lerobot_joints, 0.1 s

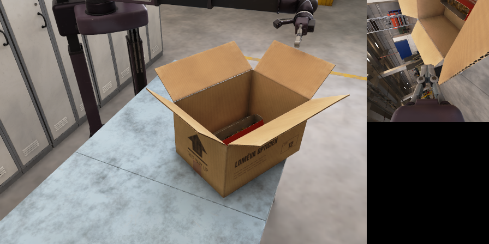R joints -48 221 244 -67 -90 7, 815 583 1221, 68 -62 -39, -21 35 -91, 0. Torso joints 797. Camera 1661 -111 1687, -75 24 -61, 33 94 -3
{"j1.pos": -48.0, "j2.pos": 221.3, "j3.pos": 244.3, "j4.pos": -67.1, "j5.pos": -90.1, "j6.pos": 7.0, "grip.pos": 0, "t1.pos": 796.9}

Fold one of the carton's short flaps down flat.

{"j1.pos": -49.8, "j2.pos": 228.5, "j3.pos": 251.2, "j4.pos": -65.6, "j5.pos": -90.0, "j6.pos": 0.6, "grip.pos": 1, "t1.pos": 798.6}
